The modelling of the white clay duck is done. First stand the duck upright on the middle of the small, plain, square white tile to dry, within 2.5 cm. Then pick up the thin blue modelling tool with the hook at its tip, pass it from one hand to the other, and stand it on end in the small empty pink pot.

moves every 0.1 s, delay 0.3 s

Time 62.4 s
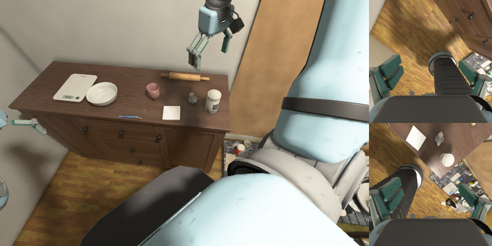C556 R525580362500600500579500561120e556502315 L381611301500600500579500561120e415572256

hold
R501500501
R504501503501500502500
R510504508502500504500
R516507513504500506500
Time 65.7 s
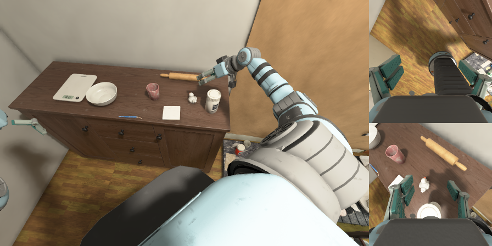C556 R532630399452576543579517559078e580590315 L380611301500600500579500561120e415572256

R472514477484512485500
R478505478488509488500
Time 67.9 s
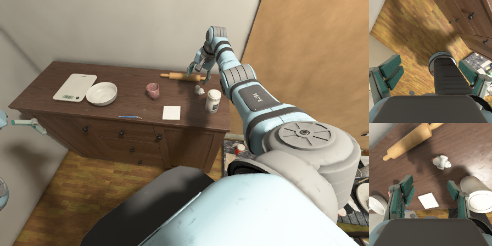C556 R521632404476595520579531446078e542579332 L381611301500600500579500561120e415572256

R506502505492530511500
R506505504492529511500
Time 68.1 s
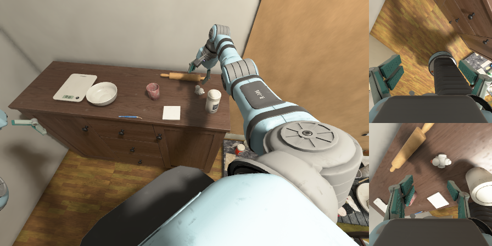C556 R522631406473594520562533429078e542576334 L381611301500600500579500561120e415572256

R507507503492529510500
R508509502492529510500e507506498
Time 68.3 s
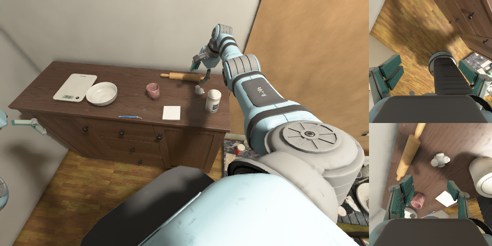C556 R523631407470593521541533415078e543573334 L381611301500600500579500561120e415572256

R508511500491530511500e510513496
R508514499491529511500e511516494
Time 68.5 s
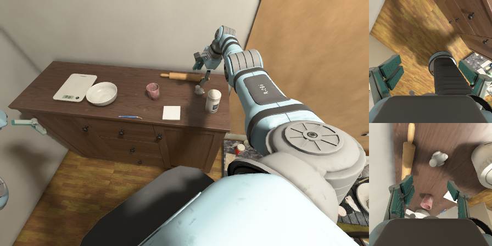C556 R524633407467592522519529406078e543570335 L381611301500600500579500561120e415572256

R509516498491529511500e512519493
R509517497492527511500e513523493
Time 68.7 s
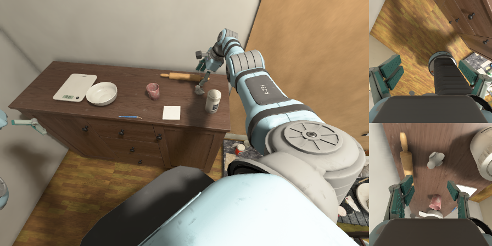C556 R526635408466591524496524403078e545571335 L381611301500600500579500561120e415572256

R508516497492525511500
R506512497494518508500
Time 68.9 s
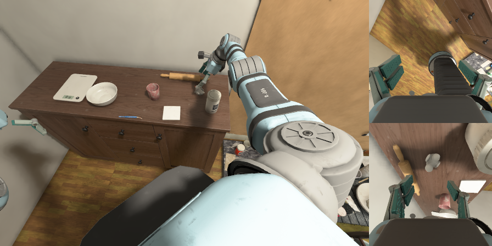C556 R528638407463590525473516405078e547574334 L381611301500600500579500561120e415572256

R504508497497511505500
R502504498499505502500
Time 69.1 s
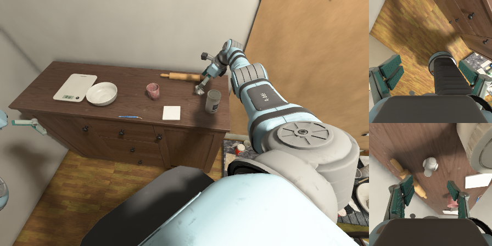C556 R530642407462588527453507412078e549579332 L381611301500600500579500561120e415572256

hold
R500500500
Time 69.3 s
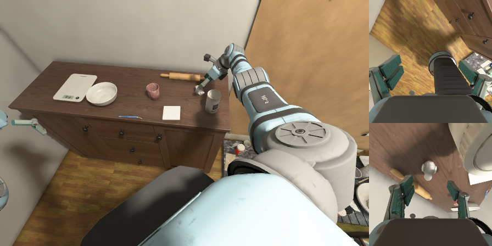C556 R531644406460587528443500418078e551581331 L381611301500600500579500561120e415572256

hold
hold
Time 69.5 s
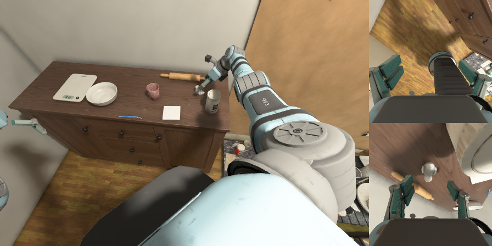C556 R531645406460587529440499420078e552583330 L381611301500600500579500561120e415572256

hold
L500501500
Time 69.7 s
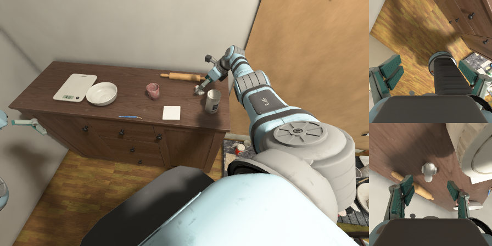C556 R531645406460587529440499420078e552583330 L381611301500600500579500561120e415572256

R500499500e502505499 L500503500e500504500
Re504509499 L500506499e500507500
Re505512498 L500509499e500510500
Re505513498 L500510500e500511500
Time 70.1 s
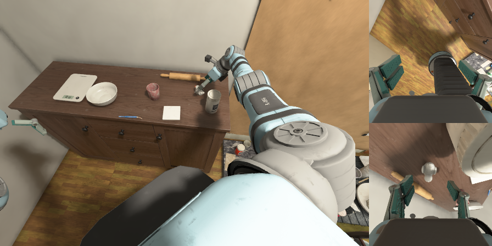C556 R531645406460587529440499420078e552583330 L381611301500600500579500561120e415572256

R500499499e505514499 L500513500e500513500
Re506515499 L500515500e500515500
